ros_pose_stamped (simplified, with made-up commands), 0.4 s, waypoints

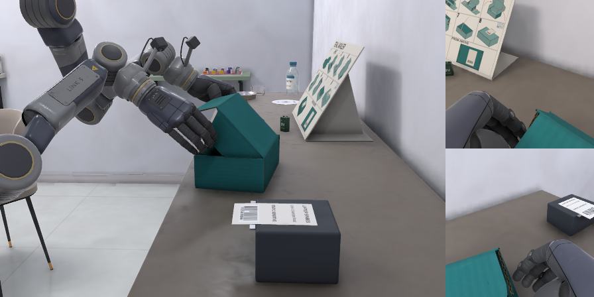R 481 20 112, 45 45 -77, 72 -70 1, 36, tips 15 22 125, 21 72 125, 4 73 126, -13 73 122, -27 75 109. L 515 224 108, 51 -41 -76, -62 -78 0, 2, tips 15 -38 125, 21 -58 126, 4 -52 125, -13 -59 121, -28 -50 109. Base. Camera 691 -909 342, -17 95 -26, 98 18 -1
right_pose: {position: {x: 0.4810, y: 0.0201, z: 0.1117}, orientation: {x: -0.865, y: -0.369, z: -0.317, w: 0.127}}
right_gripper: {position: 0.0361}
right_thumb: {thumb_x: 0.0151, thumb_y: 0.0215, thumb_z: 0.1245}
right_index: {index_x: 0.0210, index_y: 0.0725, index_z: 0.1255}
right_middle: {middle_x: 0.0039, middle_y: 0.0727, middle_z: 0.1257}
right_ring: {ring_x: -0.0127, ring_y: 0.0733, ring_z: 0.1215}
right_little: {little_x: -0.0273, little_y: 0.0752, little_z: 0.1093}
left_pose: {position: {x: 0.5148, y: 0.2243, z: 0.1081}, orientation: {x: 0.885, y: -0.310, z: 0.329, w: 0.115}}
left_gripper: {position: 0.0017}
left_thumb: {thumb_x: 0.0146, thumb_y: -0.0382, thumb_z: 0.1250}
left_index: {index_x: 0.0210, index_y: -0.0580, index_z: 0.1264}
left_middle: {middle_x: 0.0044, middle_y: -0.0519, middle_z: 0.1254}
left_ring: {ring_x: -0.0125, ring_y: -0.0592, ring_z: 0.1207}
left_little: {little_x: -0.0279, little_y: -0.0501, little_z: 0.1093}
base: {forward: 0.0000, left: 0.0000, turn_left: 0.000}

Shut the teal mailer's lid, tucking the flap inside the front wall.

right_pose: {position: {x: 0.4862, y: 0.0127, z: 0.1412}, orientation: {x: -0.825, y: -0.478, z: -0.284, w: 0.100}}
right_gripper: {position: 0.0398}
right_thumb: {thumb_x: 0.0152, thumb_y: 0.0196, thumb_z: 0.1245}
right_index: {index_x: 0.0209, index_y: 0.0747, index_z: 0.1255}
right_middle: {middle_x: 0.0039, middle_y: 0.0745, middle_z: 0.1257}
right_ring: {ring_x: -0.0127, ring_y: 0.0750, ring_z: 0.1215}
right_little: {little_x: -0.0273, little_y: 0.0769, little_z: 0.1093}
left_pose: {position: {x: 0.5148, y: 0.2245, z: 0.1061}, orientation: {x: 0.886, y: -0.310, z: 0.325, w: 0.115}}
left_gripper: {position: 0.0000}
left_thumb: {thumb_x: 0.0119, thumb_y: -0.0487, thumb_z: 0.1215}
left_index: {index_x: 0.0202, index_y: -0.0454, index_z: 0.1220}
left_middle: {middle_x: 0.0038, middle_y: -0.0505, middle_z: 0.1245}
left_ring: {ring_x: -0.0124, ring_y: -0.0595, ring_z: 0.1213}
left_little: {little_x: -0.0278, little_y: -0.0501, little_z: 0.1093}
